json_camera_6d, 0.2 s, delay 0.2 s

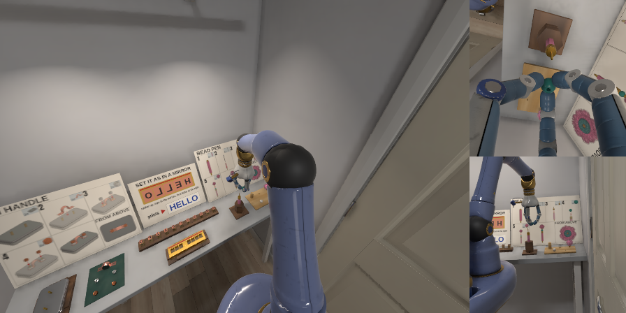R 42 150 757, 0 81 59, -24 -57 78, 12, tips 0 -13 146, 12 7 146, -13 7 146. Base. Camera 729, 0 -82 -58
{"arm": {"position": [0.042, 0.150, 0.757], "rotation": [-0.971, 0.138, -0.197, -0.240, -0.573, 0.784], "gripper": 0.012, "thumb": [0.000, -0.013, 0.146], "index": [0.012, 0.007, 0.146], "middle": [-0.013, 0.007, 0.146]}, "base": [0.000, 0.000, 0.000]}

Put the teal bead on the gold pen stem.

{"arm": {"position": [0.024, 0.158, 0.750], "rotation": [-0.970, 0.135, -0.201, -0.242, -0.570, 0.785], "gripper": 0.000, "thumb": [0.000, -0.006, 0.142], "index": [0.003, 0.002, 0.141], "middle": [-0.004, 0.002, 0.141]}, "base": [0.000, 0.000, 0.000]}
